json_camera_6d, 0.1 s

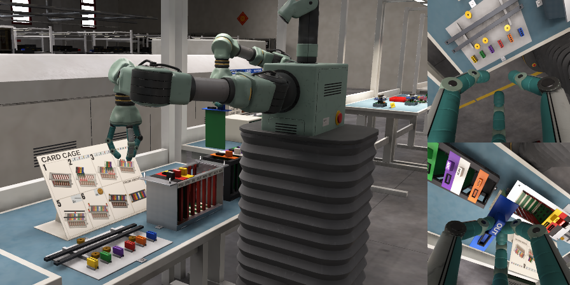R 29 -155 1886, -3 98 19, -57 14 -81, 7, tips 0 -15 145, 4 9 141, -5 9 142. L -261 35 1380, -2 98 20, 56 -15 81, 34, tips 0 25 147, 21 -12 147, -22 -12 147. Base. Camera 627, 2 -98 -20
{"right": {"position": [0.029, -0.155, 1.886], "rotation": [0.822, 0.132, -0.554, -0.568, 0.144, -0.810], "gripper": 0.007, "thumb": [0.000, -0.015, 0.145], "index": [0.004, 0.009, 0.141], "middle": [-0.005, 0.009, 0.142]}, "left": {"position": [-0.261, 0.035, 1.380], "rotation": [-0.828, -0.126, 0.546, 0.560, -0.152, 0.814], "gripper": 0.034, "thumb": [0.000, 0.025, 0.147], "index": [0.021, -0.012, 0.147], "middle": [-0.022, -0.012, 0.147]}, "base": [0.000, 0.000, 0.000]}

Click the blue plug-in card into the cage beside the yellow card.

{"right": {"position": [-0.001, -0.148, 1.833], "rotation": [0.822, 0.132, -0.553, -0.568, 0.143, -0.810], "gripper": 0.045, "thumb": [0.000, 0.025, 0.112], "index": [-0.029, -0.017, 0.100], "middle": [0.030, -0.017, 0.099]}, "left": {"position": [-0.262, 0.036, 1.380], "rotation": [-0.828, -0.126, 0.546, 0.560, -0.154, 0.814], "gripper": 0.034, "thumb": [0.000, 0.025, 0.147], "index": [0.021, -0.012, 0.147], "middle": [-0.022, -0.012, 0.147]}, "base": [0.000, 0.000, 0.000]}
